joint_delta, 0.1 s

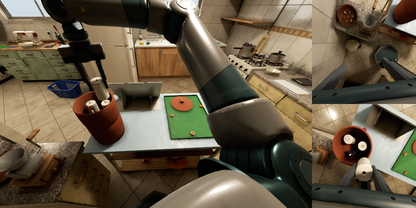R joints 115 17 -94 87 -66 94 82, 592 -23 427, -1 0 -100, -19 -98 1, 52. L joints 13 122 9 114 128 -96 25, 367 484 500, 0 0 -100, 0 -100 0, 128. Torso joints 818. Base. Head -31 43. Camera 126 -40 688, 63 -38 -68, -51 -86 0

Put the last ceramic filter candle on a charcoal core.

R481409490404485483525490 L500501501500501500501500 B500500500
